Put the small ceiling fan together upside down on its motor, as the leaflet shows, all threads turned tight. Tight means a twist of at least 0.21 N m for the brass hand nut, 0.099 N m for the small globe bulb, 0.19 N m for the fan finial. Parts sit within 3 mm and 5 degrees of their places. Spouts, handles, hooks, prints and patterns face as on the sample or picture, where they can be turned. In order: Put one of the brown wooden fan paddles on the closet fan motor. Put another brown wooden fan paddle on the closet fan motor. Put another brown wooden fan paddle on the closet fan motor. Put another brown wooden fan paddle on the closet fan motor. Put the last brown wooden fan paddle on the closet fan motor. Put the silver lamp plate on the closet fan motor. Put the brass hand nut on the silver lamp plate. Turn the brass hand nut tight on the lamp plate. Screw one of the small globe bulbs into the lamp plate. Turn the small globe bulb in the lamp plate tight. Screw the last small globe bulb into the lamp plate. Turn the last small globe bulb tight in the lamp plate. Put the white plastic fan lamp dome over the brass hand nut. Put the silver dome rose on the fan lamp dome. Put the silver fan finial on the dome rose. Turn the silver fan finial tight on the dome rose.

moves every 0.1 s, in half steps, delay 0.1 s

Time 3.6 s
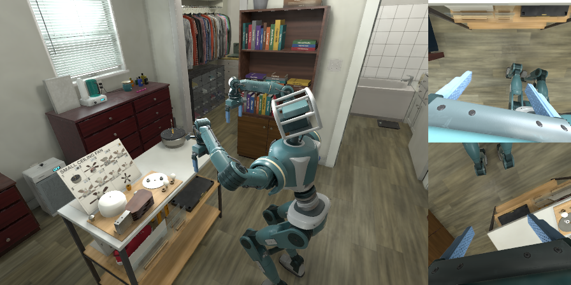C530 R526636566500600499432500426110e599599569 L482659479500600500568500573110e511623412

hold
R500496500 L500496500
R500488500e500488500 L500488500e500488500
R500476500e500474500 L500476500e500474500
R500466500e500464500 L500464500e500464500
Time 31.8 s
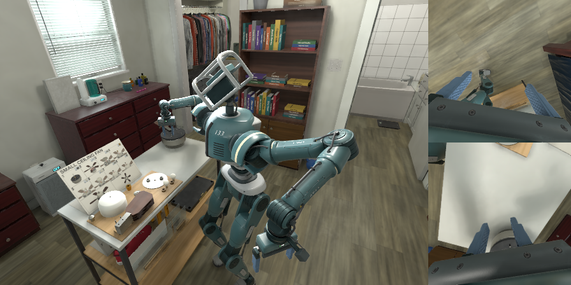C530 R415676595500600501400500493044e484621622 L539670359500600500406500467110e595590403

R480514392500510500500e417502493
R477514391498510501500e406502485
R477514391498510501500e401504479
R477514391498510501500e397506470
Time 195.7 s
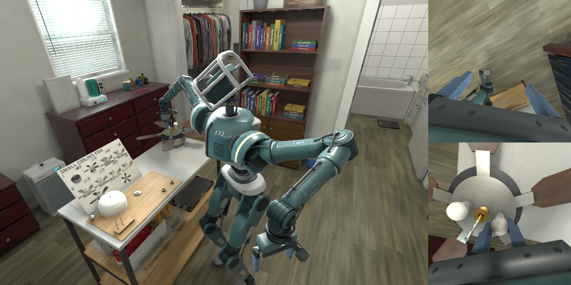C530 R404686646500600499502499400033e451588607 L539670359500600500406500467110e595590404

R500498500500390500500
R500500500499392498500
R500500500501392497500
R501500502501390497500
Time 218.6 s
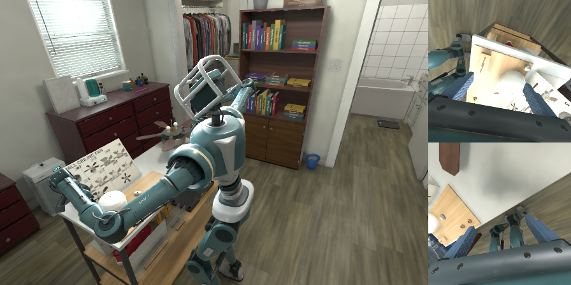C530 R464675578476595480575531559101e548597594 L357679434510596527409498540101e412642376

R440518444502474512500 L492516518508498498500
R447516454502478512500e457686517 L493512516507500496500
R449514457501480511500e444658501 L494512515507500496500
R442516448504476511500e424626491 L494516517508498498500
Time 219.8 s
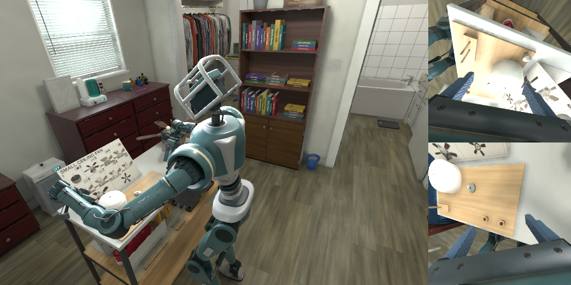C530 R420687538465588469509536593101e500666591 L352691447517587545407498537101e408650386

R427520433506470519500 L491518521510500497500
R427520433507470521500 L491520521510500497500
R427520433509470520500 L491520521509498495500
R427520433509470520500 L491516521509498495500
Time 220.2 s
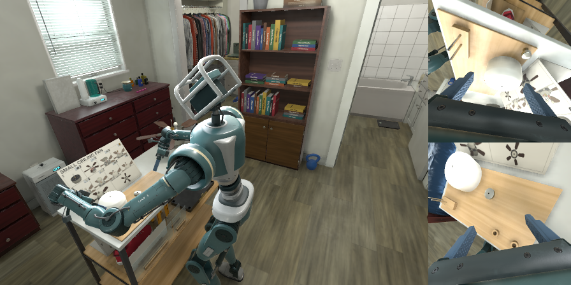C530 R404692523460585465482530594101e484671581 L350695452519583552407499537101e407652391

R427520433509470520500 L493514520508498498500
R427520433509470520500 L494514517508500498500
R427520433509472520500 L493514513505500497500
R428520435511472519500 L493510513505498497500
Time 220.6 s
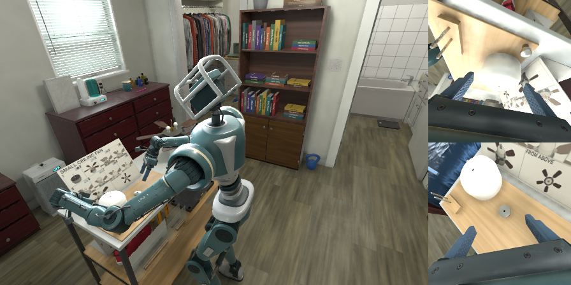C530 R387696507456581462456518588101e471671570 L348699456521579557407499536101e406654395

R430520438512472521500 L494508510
R440516449508478518500 L496506509504500498500
R454514462505484513500 L497504506
R473508480502492508500 L497502504502500499500
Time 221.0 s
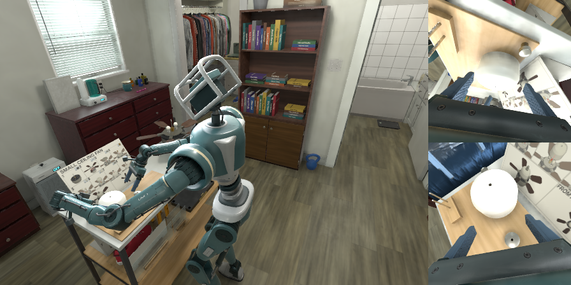C530 R372700493452578459438503578101e460668558 L347701459522577560406500535101e405655399

R492504493 L499502503
L501500502
R501500502500500500500
hold
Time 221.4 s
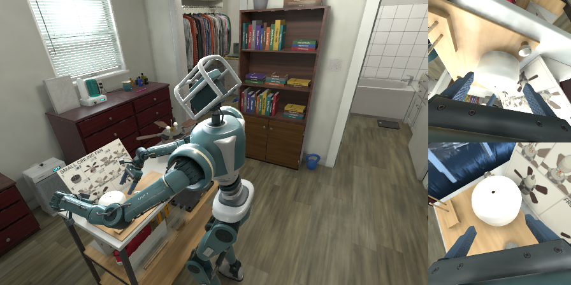C530 R369701490451577458435500576101e458668555 L347701459523577560406500535101e404655400

hold
R496516497 L502518504
R493538492 L502542508
R488556486 L506564515
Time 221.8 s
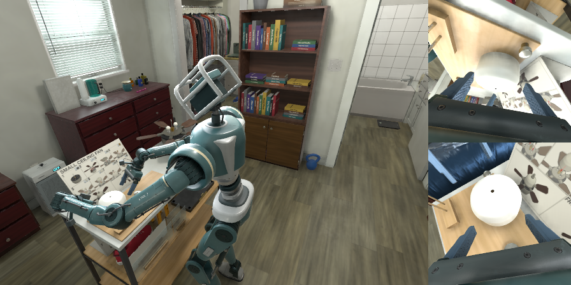C530 R368704490451577458435500576101e458668555 L347704460523577560406500535101e405656400

R481562483 L507576521
R482544480 L509558525
R483518482 L512526526
R488502486 L512504521501498502500
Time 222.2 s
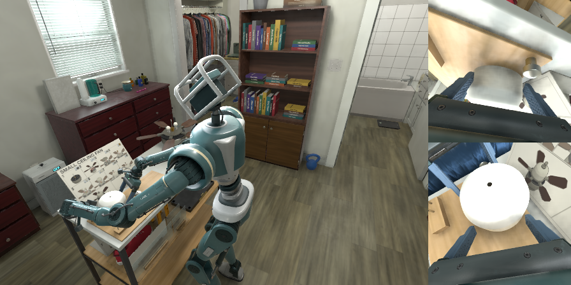C530 R365714486451577458435500576101e457670548 L349717464523576560406500535101e406661405

R492498486500502500500 L509500516500496500500
R492498486498504501500 L509498516502498499500
L509498516
hold
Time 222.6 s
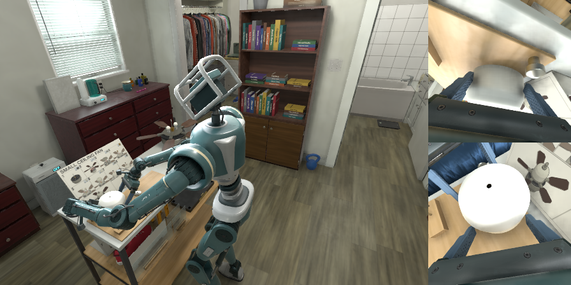C530 R364714486451577460436500577102e455669546 L350717465521577560405500533102e407662404

hold
R493482488 L509484516
R493464488 L510466515
R493438488 L509442513
R493420488 L512424514
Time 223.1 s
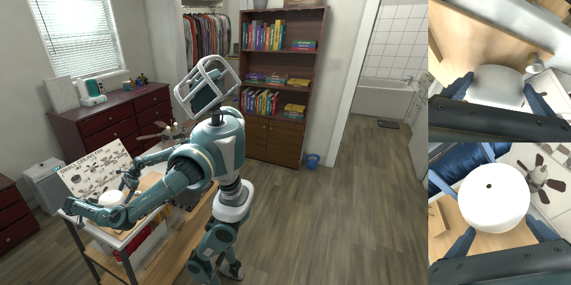C530 R363712486452578460436500577102e455668546 L350714465520578560405499532102e407661402

R493404488 L512410514
R493394488e480470504 L512400514
R492386489e478464501 L512394514
R493386488 L514394513
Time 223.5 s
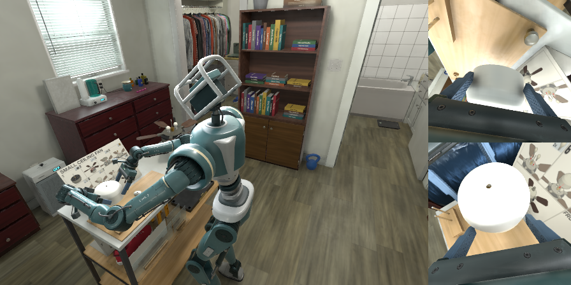C530 R364694486452578460436500577102e452663549 L349696465519578560405499532102e405656398

R493384488 L514392513
R492390489 L514398513
R492398489 L514406513
R492412489 L514420513
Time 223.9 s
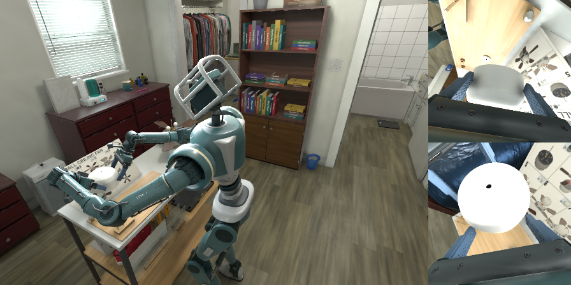C530 R364671486452578460435500576102e447652551 L349673465519577560405499531102e402648397

R492432489 L514438513
R492450490 L514458513
R492472490 L515478515
R492486490
